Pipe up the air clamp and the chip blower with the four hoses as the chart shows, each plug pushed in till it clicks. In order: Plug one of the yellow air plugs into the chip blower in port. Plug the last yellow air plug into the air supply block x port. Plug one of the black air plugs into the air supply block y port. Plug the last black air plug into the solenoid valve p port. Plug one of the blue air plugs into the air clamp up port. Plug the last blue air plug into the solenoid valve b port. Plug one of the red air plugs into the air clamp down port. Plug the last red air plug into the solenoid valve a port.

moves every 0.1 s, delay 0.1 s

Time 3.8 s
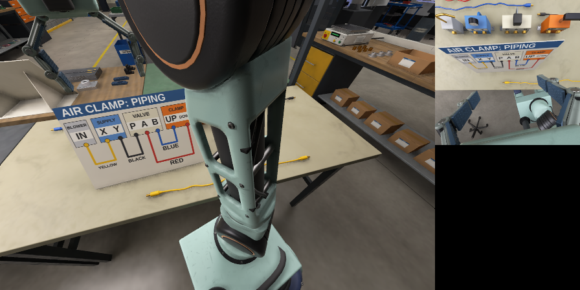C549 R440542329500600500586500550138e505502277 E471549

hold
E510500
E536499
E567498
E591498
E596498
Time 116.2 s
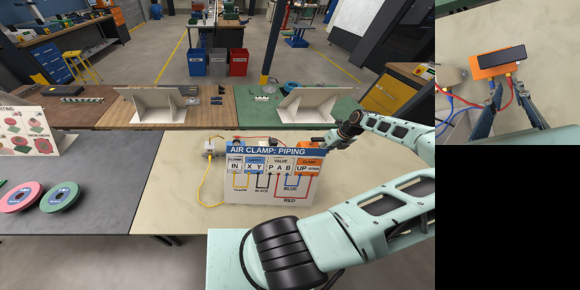C549 R642654371500598519600499505028e619556278 E500549

R470457517496489500500
R468464522496488499500
R467472525495487499500
R461480529495485499500
R455488531495483499500e484504536
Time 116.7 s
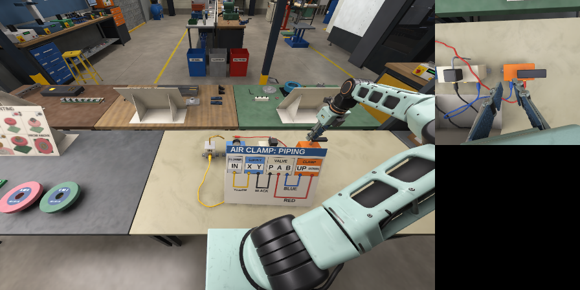C549 R625634381498599511596498528028e611547287 E500549

R451496529495481498500e484508536
R449504527495481498500
R447508525495481497500
R448511522495481497500
R447513521495480497500e475511533
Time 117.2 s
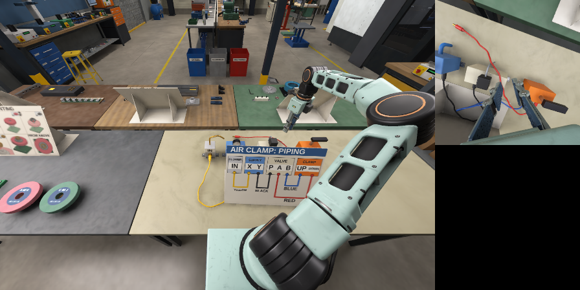C549 R594635397501600500578499563028e597551311 E500549

R448514521496480496500e474513532
R447515521497481496500e471513532
R447514521497481496500e467514531
R447514520497481496500e464515530
R446515520497480495500e460517529
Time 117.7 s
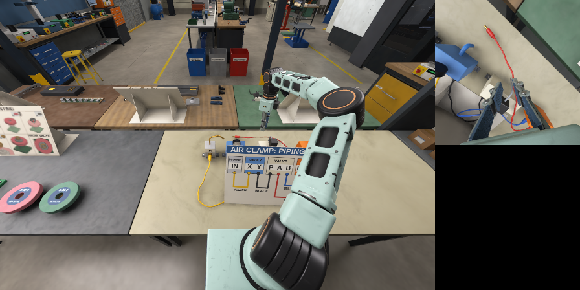C549 R564643408510599494549500587028e579559328 E500549

R447515520498481495500
R449515520499481495500
R449515520499481495500
R452514519499483495500
R461511515500486496500
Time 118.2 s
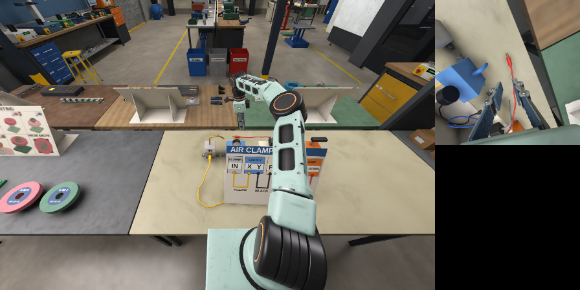C549 R536651419521598496515501599028e553569341 E500549

R472508511501489497500
R486503506501494498500
R496501502
hold
hold
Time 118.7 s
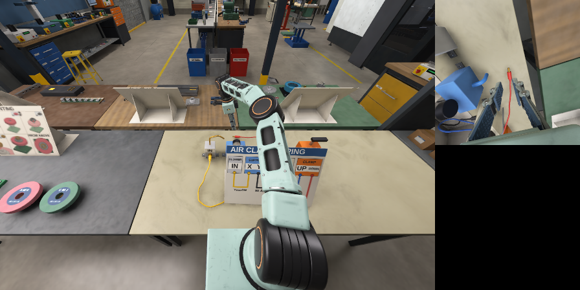C549 R528654422525597498505501600028e544573343 E500549

hold
hold
R505513500502503498500
R511526501504505495500e506511502
R515534502505508492500
R515535502506509491500
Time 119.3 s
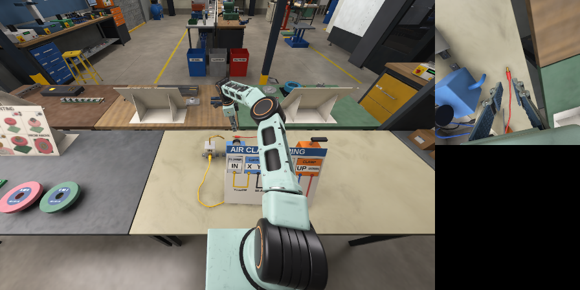C549 R532661422530595501510496599028e546577343 E500549

R511531501504506494500
R507526500502502498500
R505521500
R504515500
R502507500
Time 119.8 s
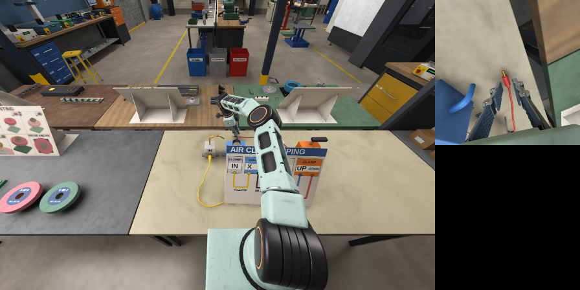C549 R536676422537593503517490598028e545583344 E500549

R501502500
hold
R500500501500501500472
hold
hold
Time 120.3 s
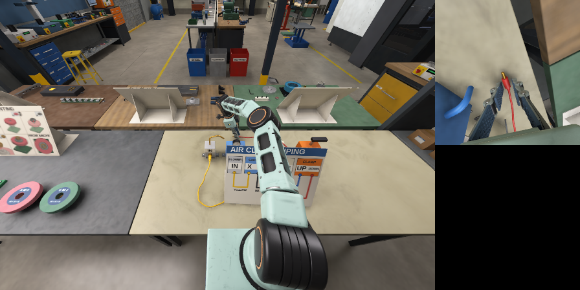C549 R537677423537593503518490598021e545584344 E500549

hold
hold
hold
R502483499500500502500
R505464498501501504500
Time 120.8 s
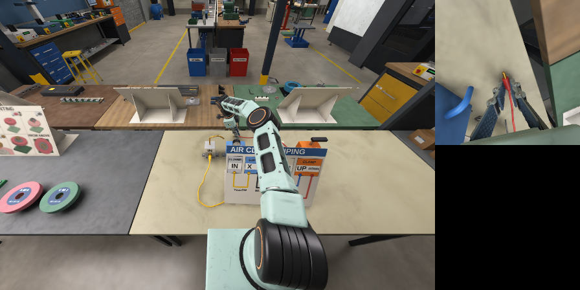C549 R537676422537593503518490598015e544584344 E500549

R510449496501502506500e526467493
R514443495500503507500e528466489
R519442492497504508500e523470489
R523443489495506508500e520475488
R527445486495508508500e520478488
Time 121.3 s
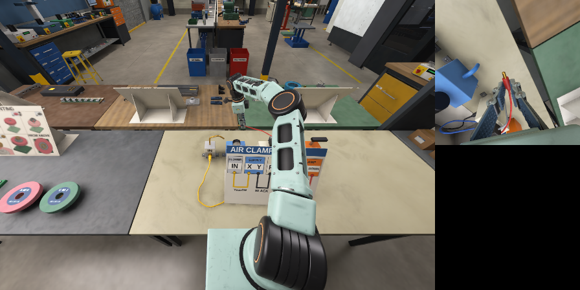C549 R546644419524597500525494597015e560564338 E500549

R530447483496510507500e520478486
R531451476498514505500e525475482
R531456470499518503500e526471477
R531463465499522502500e527470472
R529471461499526501500e526471469
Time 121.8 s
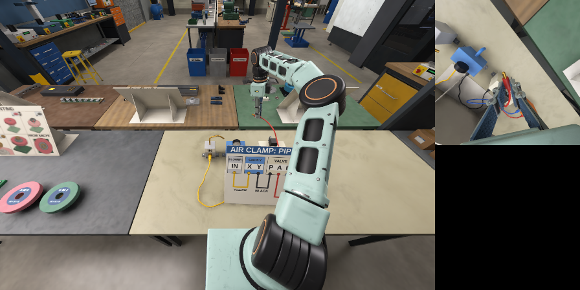C549 R563619405514599492553499585015e575548325 E500549

R525486459499527500500e525475469
R521499458498528499500e523480469
R518509458498528499500
R516514458497528499500
R513519460496527499500
